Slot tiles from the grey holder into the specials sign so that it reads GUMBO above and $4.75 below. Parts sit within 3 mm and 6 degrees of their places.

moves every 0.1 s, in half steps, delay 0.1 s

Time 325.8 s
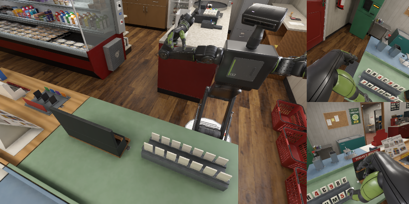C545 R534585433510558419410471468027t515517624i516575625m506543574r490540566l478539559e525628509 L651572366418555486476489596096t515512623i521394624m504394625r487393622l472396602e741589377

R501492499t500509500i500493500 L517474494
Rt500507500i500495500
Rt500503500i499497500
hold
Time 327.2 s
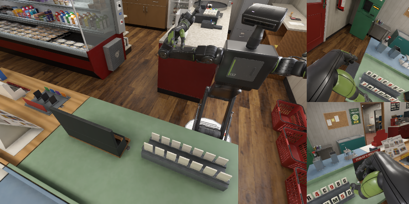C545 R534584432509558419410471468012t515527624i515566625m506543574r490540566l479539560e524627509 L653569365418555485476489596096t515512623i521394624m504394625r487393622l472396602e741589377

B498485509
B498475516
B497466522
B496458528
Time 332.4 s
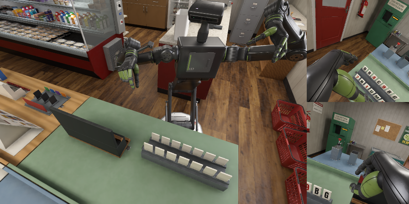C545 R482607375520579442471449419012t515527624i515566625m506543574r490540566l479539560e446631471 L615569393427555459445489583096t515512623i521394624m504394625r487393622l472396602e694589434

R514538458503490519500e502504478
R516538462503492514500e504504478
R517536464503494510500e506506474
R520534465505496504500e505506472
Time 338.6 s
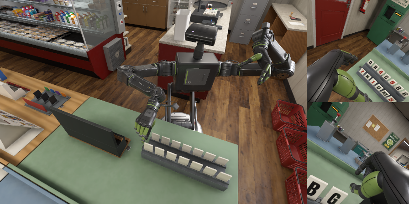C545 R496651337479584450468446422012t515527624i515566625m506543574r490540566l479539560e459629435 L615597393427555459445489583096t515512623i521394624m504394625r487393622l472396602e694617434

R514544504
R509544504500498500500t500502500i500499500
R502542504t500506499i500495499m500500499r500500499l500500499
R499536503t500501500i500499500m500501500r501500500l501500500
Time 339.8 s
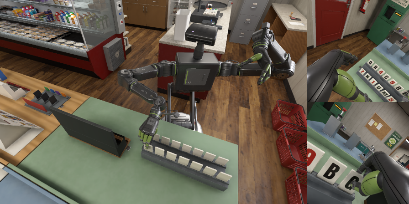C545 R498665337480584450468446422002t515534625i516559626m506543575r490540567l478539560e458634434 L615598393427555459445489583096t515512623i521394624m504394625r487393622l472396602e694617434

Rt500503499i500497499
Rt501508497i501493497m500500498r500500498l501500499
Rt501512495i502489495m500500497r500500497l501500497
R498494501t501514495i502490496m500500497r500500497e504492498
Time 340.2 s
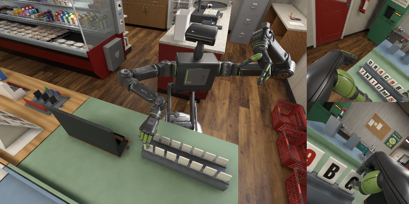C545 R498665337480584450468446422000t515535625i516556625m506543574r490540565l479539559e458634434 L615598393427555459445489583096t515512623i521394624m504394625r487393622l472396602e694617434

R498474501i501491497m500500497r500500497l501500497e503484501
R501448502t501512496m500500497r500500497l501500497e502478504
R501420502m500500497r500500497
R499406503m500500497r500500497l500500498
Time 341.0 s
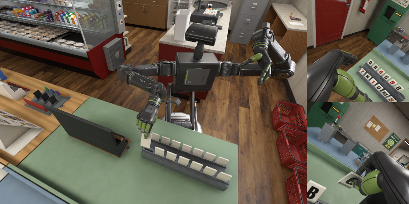C545 R494640339480584450468446422000t515538624i516554625m506544567r490541558l479539553e457627439 L615598393427555459445489583096t515512623i521394624m504394625r487393622l472396602e694617434

R413494549496506502500e460522569
R409500547500506500500m500501498r499501499l500501499e465526569
R409502538512504493500
R412500531526502488500
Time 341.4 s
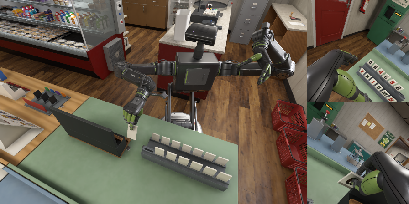C545 R475639348478584451464446424000t515538624i516554625m506544564r490541557l478541552e450631453 L615597393427555459445489583096t515512623i521394624m504394625r487393622l472396602e694617434

R415498523532500487500r500501499l500501499
R421500518532500487500
R425506513527500488500
R431514507524500489500
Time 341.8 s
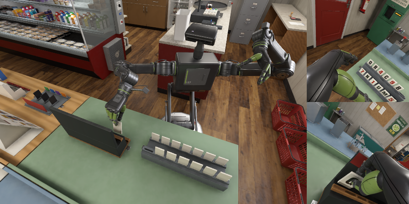C545 R457640353486595472459469414000t515538624i516554625m506545563r490542556l478542551e449632456 L615597393427555459445489583096t515512623i521394624m504394625r487393622l472396602e694617434

R445520500520500494500
R464520492513500495500
R486512494
R497502499
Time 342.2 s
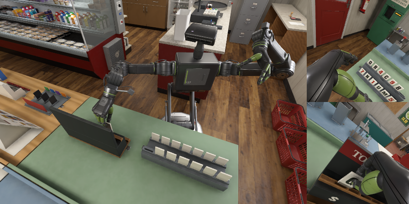C545 R446645353492598484458483411000t515538624i516554625m506545563r490542556l478542551e450631453 L615597393427555459445489583096t515512623i521394624m504394625r487393622l472396602e694617434

hold
hold
hold
hold
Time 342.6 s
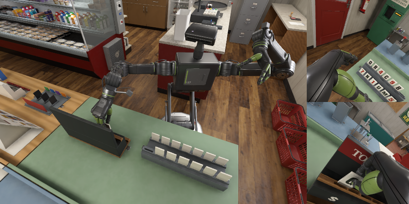C545 R446645353492598484458482411000t515538624i516554625m506545563r490542556l478542551e450631453 L615597393427555459445489583096t515512623i521394624m504394625r487393622l472396602e694617434

R501496502
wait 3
R504498503
R506502499503500501500
R508504498504500500500
R510504497
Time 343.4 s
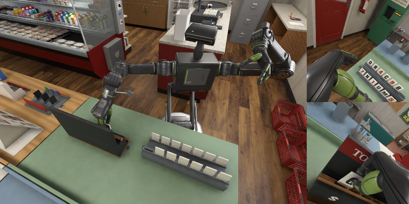C545 R446646353492599486458484411000t515538624i516554625m506545563r490542556l478542551e450631453 L615597393427555459445489583096t515512623i521394624m504394625r487393622l472396602e694617434

R508506498502498499500
R504508500
R500508500
R497508499
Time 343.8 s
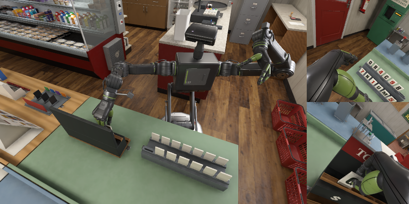C545 R447649352492599487459485410000t515538624i516554625m506545563r490542556l478542551e450632452 L615597393427555459445489583096t515512623i521394624m504394625r487393622l472396602e694617434

R497506499
R497506499
R498506501495500503500
R503508505483500507500
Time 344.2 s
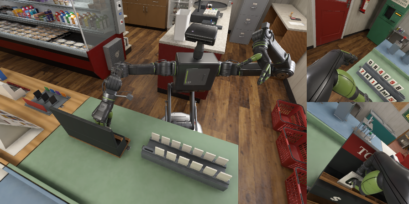C545 R446650351492599485459483410000t515538623i516554625m506545563r490542556l478542551e449633453 L615598393427555459445489583096t515512623i521394624m504394625r487393622l472396602e694617434

R505510509478500510500
R504508507483500507500
R504508503
R503508501
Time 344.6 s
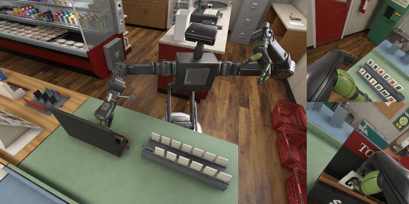C545 R447652352488596474460471413000t515538623i516555625m506545563r490542556l478542551e447636458 L615597394427555459445489583096t515512623i521394624m504394625r487393622l472396602e694617434

R500496500
hold
hold
hold
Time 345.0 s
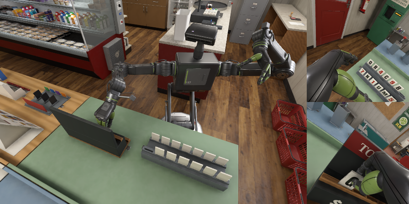C545 R446652352488596474460471413000t515539623i516555625m506545563r490542556l478542551e447636458 L615598393427555459445489583096t515512623i521394624m504394625r487393622l472396602e694617434

Rt502508498i502490496r500501500
hold
R501498502498500501500t501506499i501494498
R501498502493500504500t500502499i500499500r500499500
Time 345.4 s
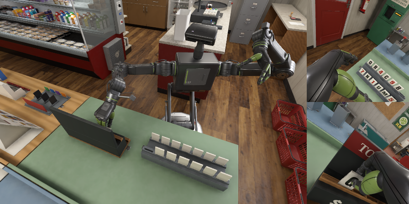C545 R446652352487596474460471413000t516538624i517555625m506545563r490543556l478542551e447636458 L615597393427555459445489583096t515512623i521394624m504394625r487393622l472396602e694617434

R501498502488500507500t499499499i499502500
R502498504483500507500t500497500i500503500
R502498504483500507500t500493500i499507499m500500501r500500501l500500501
R502494504483500507500t500490501i499510500m500500502r500499504l500498504
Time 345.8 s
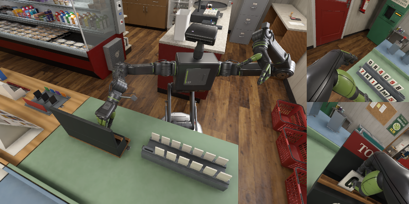C545 R446652352483592463462460417002t515535624i516559625m506545563r490542556l478542551e446639463 L615597393427555459445489583096t515512623i521394624m504394625r487393622l472396602e694617434

R505486504486500508500t500493500i499508500m500499507r500499503l500499503
R504464507493500504500t500496500i499504500m500499505r500499506l500499504
R511446508t500499500
R528446505m500500502r500500504l501498504
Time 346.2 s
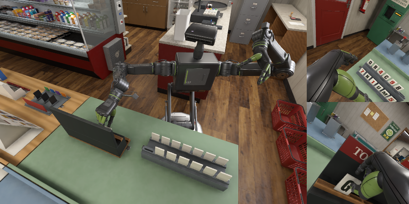C545 R447645353480588458463453420012t515528624i515567625m507544569r490541562l478540555e446639464 L615597393427555459445489583096t515512623i521394624m504394625r487393622l472396602e694617434

R551462502m500500502r500500502
R578484497498498501500m500500502r500500502l501499503
R600504492m500500502r500500502
R609518491498498501500m500500502e513480461
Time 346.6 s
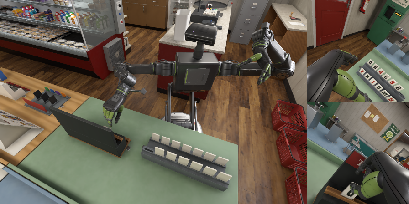C545 R462642352480588457464453420013t515527624i515567625m507543571r490541565l479539559e447636459 L615597393427555459445489583096t515512623i521394624m504394625r487393622l472396602e694617434

R611522490m500500502r500499501
R608522490498500501500m500500502
R608526490498498501500
R608526490498498501500
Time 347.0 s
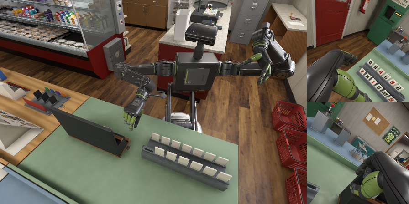C545 R486647350480587455465451420012t515527624i515567625m507543573r490540566l479539559e452632447 L615598393427555459445489583096t515512623i521394624m504394625r487393622l472396602e694617434

R606526491498498501500e538482432
R606526491498498501500e544478431
R606526491498498501500
R608526490498498501500
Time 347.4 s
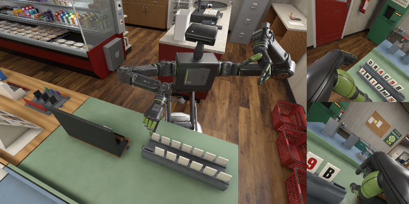C545 R509654348480586454466450421012t515527624i515567625m507543573r490540566l479539559e461629432 L615597393427555459445489583096t515512623i521394624m504394625r487393622l472396602e694617434

R606526491498498501500
R606526491498498501500e575494428
R604528491498498501500e580492434
R602530491
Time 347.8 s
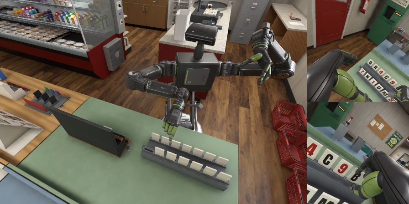C545 R533660345480586452468448421012t515527624i515567625m507543573r490540566l479539559e477627416 L615598393427555459445489583096t515512623i521394624m504394625r487393622l472396602e694617434

R592532489498500501500
R569528490
R542524493
R516512496
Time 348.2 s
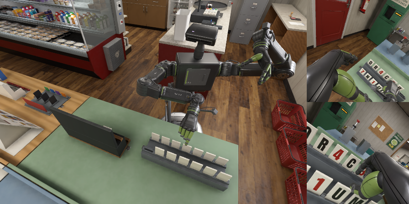C545 R549667343480585452468447421012t515527624i515567625m507543573r490540566l479539559e491631407 L616598393427555459445489583096t515512623i521394624m504394625r487393622l472396602e694617434

hold
hold
hold
hold
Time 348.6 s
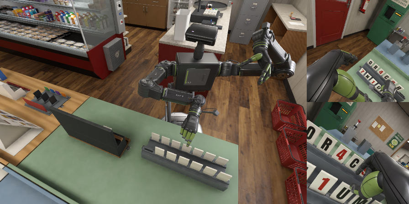C545 R549667343480585452468447421012t515527624i515567625m507543573r490540566l479539559e492631406 L615598393427555459445489583096t515512623i521394624m504394625r487393622l472396602e694617434

hold
R496498502
hold
R496498502
hold
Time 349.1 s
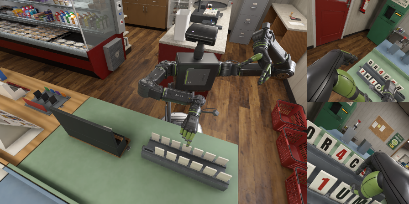C545 R549667343480585452468447421012t515527624i515567625m507543573r490540566l479539559e492631407 L615598393427555459445489583096t515512623i521394624m504394625r487393622l472396602e694617434

hold
hold
R498508505
R499518507
R499526507e499508498
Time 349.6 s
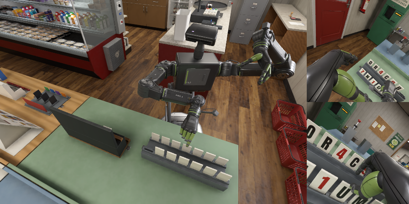C545 R549669343480585452468447421012t515527624i515567625m507543573r490540566l479539559e492632406 L615598393427555459445489583096t515512623i521394624m504394625r487393622l472396602e694617434

R500530504t500503500i500496500e501510497
R499534503i501497500r500500499e503516496
R498534501i500497500r500501500e503518496
R499522503t500502500i500498500
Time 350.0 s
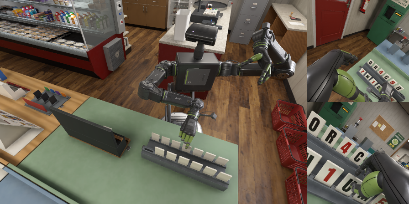C545 R549677343480585452468447421008t515530624i515564625m507543574r490540566l479539559e492635406 L615598393427555459445489583096t515512623i521394624m504394625r487393622l472396602e694617434

Rt500498500i500501500
Rt500503499i500497499
Rt500503500i501496500
Ri500497501r500499500
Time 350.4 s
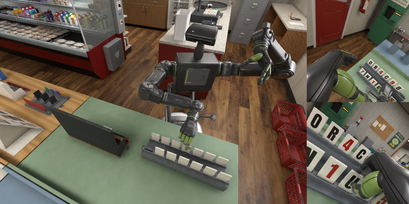C545 R549678344480585452468448421005t515532624i516561625m507543574r490541566l479539559e492636406 L615598393427555459445489583096t515512623i521394624m504394625r487393622l472396602e694617434

Rt500502501i500498501
Rt500503500i500496500
R498498501t500503500i501494500
Rt500504500i501494500
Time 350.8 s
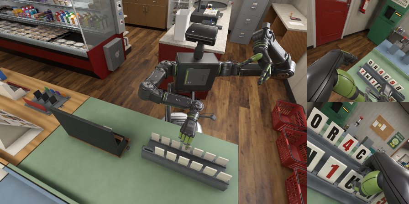C545 R549678343480585452468448421000t515535624i516557626m507543574r490540566l479539559e492636406 L615598393427555459445489583096t515512623i521394624m504394625r487393622l472396602e694617434

Rt500499500
Rt500504499i501496498
Rt500509497i501492496m500500498r500500498l500501498
Rt501513496i501490496m500500497r500500497l501500497
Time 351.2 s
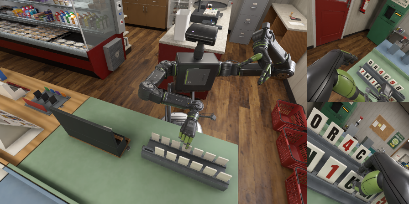C545 R549678344480585452468448421000t515535624i517554625m507543573r490540566l479539559e492636406 L615598393427555459445489583096t515512623i521394624m504394625r487393622l472396602e694617434

R498494501i501491497m500500497l501500497
R498470501m500500497r500500497l501501498
R498442501m500500497r500500497l500500498
R498414501m500500497r500500497l500500498e496456509
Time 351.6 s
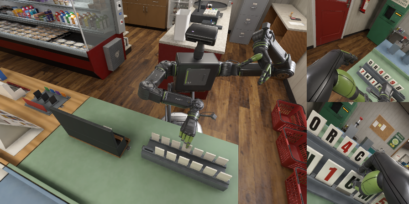C545 R549672343480585452468448421000t515537624i516553625m507543569r490540562l479540556e492633406 L615598393427555459445489583096t515512623i521394624m504394625r487393622l472396602e694617434

R496396502e496444514
R485390506499500498500i502491497m500500497r500500497l500501498e488446520
R470398512e471458527
R441418518e450468538
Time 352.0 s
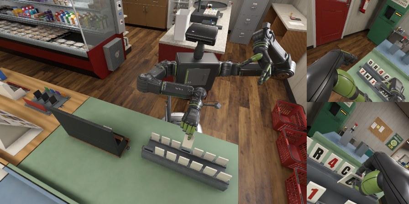C545 R546650344480585451468448421000t515537624i517553625m507543566r491540559l479540553e489622410 L616598393427555459445489583096t515512623i521394624m504394625r487393622l472396602e694617434

R415444523m500501497r499501498l500501498
R399470527498502501500
R394490530
R392498531498502501500t502511497m500501499r500502499l500501499e418520571
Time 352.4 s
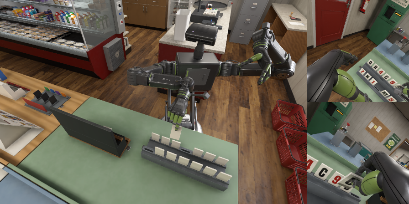C545 R525642349480585451467447422000t515537624i517553625m507544563r490540557l478541551e472622422 L615598393427555459445489583096t515512623i521394624m504394625r487393622l472396602e694617434

R392500531e422524578
R394500532500502500500e430528581
R394502532500504500500e436532584
R394502532e444538587
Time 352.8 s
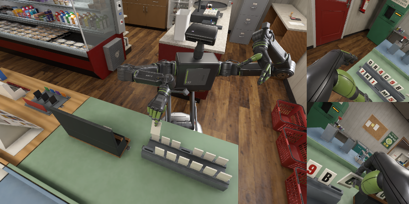C545 R502642356479584451466446423000t515538624i517554625m507545563r490542556l478542551e456628440 L615597393427555459445489583096t515512623i521394624m504394625r487393622l472396602e694617434

R395502529498502501500e453538589
R395502529e461536592
R394500530500502500500
R395500529502502499500
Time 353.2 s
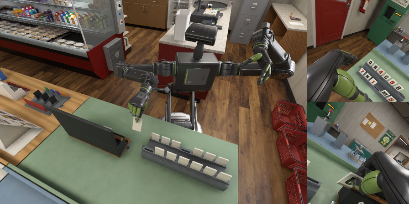C545 R478643362478584451465446423000t515538624i517554625m507545563r490542556l478542551e447637460 L615597393427555459445489583096t515512623i521394624m504394625r487393622l472396602e694617434

R395500525507502496500
R393498517517502493500
R394494509527500490500t503510496r500501500
R402494503532500487500
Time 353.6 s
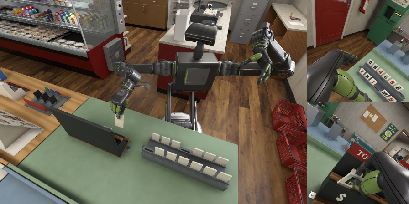C545 R452643366483592465461461416000t516538624i517554625m507545563r490543556l478542551e445641470 L615597393427555459445489583096t515512623i521394624m504394625r487393622l472396602e694617434

R411496496532500487500
R424502482527500490500
R436508471520502491500
R455510463515502494500
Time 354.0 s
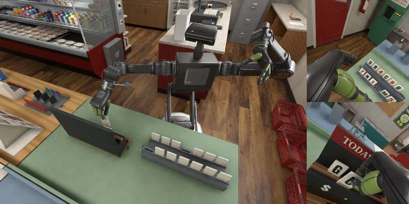C545 R437644362491598481459479411000t516537624i517554625m507545563r490543556l478542551e446637462 L615597393427555459445489583096t515512623i521394624m504394625r487393622l472396602e694617434

R475510461510500497500e513476457
R492504477504500500500
hold
R501498502
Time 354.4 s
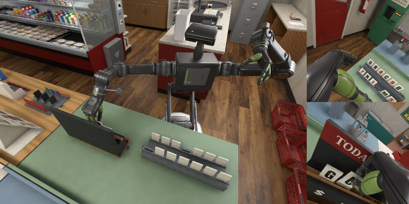C545 R434646357492599486459484410000t516537624i517554625m507545563r490543556l478542551e448634456 L615598393427555459445489583096t515512623i521394624m504394625r487393622l472396602e694617434

R501498502
hold
R505500502498500505500
R507502501498498508500
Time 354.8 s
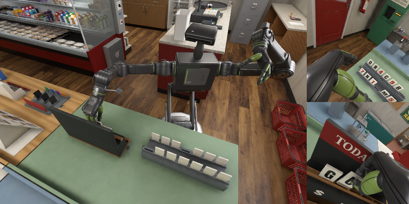C545 R434646357491599486459483410000t516537624i517554625m507545563r490543556l478542551e448634457 L615597393427555459445489583096t515512623i521394624m504394625r487393622l472396602e694617434

R504504500
R500506500
R498506501
R498506501
